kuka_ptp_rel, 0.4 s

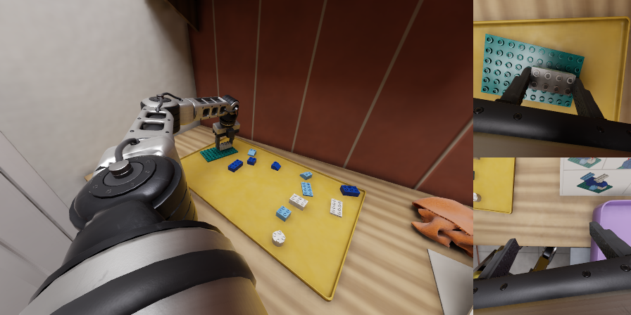R joints -23 142 56 129 -53 57 33, 327 -91 247, 27 22 -94, 64 -77 0, 110. L joints 95 84 -104 61 -101 77 73, 348 710 42, -2 29 -96, 100 8 0, 62. Torso joints 328. Base. Head 62 34. Camera 81 78 420, 39 74 -56, 88 -47 0

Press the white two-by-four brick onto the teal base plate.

L: PTP_REL {A1 -1.11, A2 -0.42, A3 -0.46, A4 -0.64, A5 0.77, A6 -1.37, A7 0.05}
L: GRIP(52.5)
